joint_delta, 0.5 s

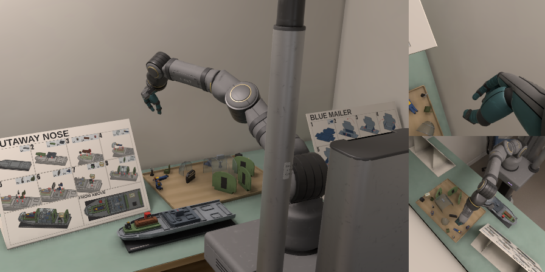R joints 4 60 59 39 102 -63 -169, 698 110 273, 12 -37 -92, 96 27 2, 13, tips 13 21 105, 13 57 105, 5 36 63. Torso joints 577. Base. Camera -663 618 710, 84 -43 -34, -45 -89 2

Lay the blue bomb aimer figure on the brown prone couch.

R530551455588452585583500t499500500i500500500m500500500 B500500500
